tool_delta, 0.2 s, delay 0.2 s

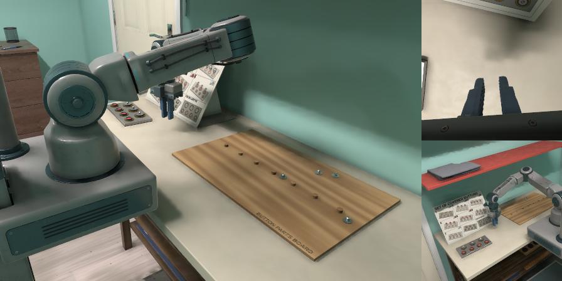R -146 422 1106, 1 100 1, 80 0 -60, 20. Base. Camera 484, 1 43 90, 100 -2 0

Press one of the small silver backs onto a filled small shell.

R490606500500499525500
